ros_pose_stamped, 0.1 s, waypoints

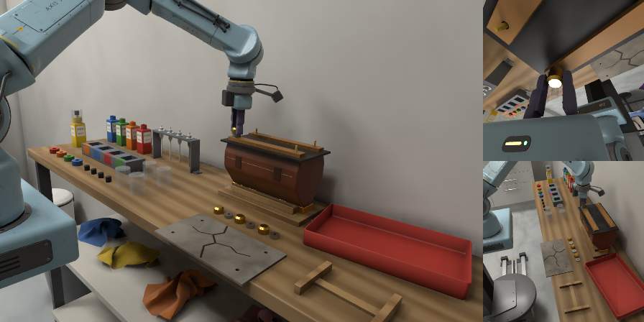R 592 -94 186, 1 1 -100, -44 -90 -2, 24. Base. Camera -27 -654 350, 72 63 -28, 67 -74 5
pose: {position: {x: 0.5920, y: -0.0942, z: 0.1863}, orientation: {x: -0.974, y: 0.226, z: -0.001, w: 0.008}}
gripper: {position: 0.0236}
base: {forward: 0.0000, left: 0.0000, turn_left: 0.000}

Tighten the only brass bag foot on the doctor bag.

pose: {position: {x: 0.5885, y: -0.0924, z: 0.1843}, orientation: {x: -0.924, y: 0.383, z: 0.003, w: 0.006}}
gripper: {position: 0.0000}
base: {forward: -0.0001, left: -0.0004, turn_left: 0.000}
